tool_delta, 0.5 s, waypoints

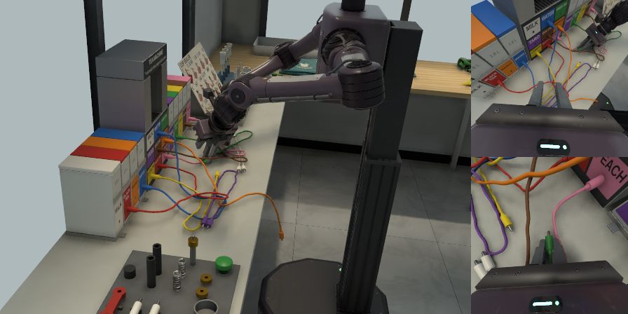R -65 834 1688, -31 82 -47, -83 0 56, 15. L -61 606 1333, -34 74 57, 86 0 52, 24. Base. Camera 1620, 2 44 90, 100 -5 0

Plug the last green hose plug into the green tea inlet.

R496499461499501500486 L501499499 B500500500
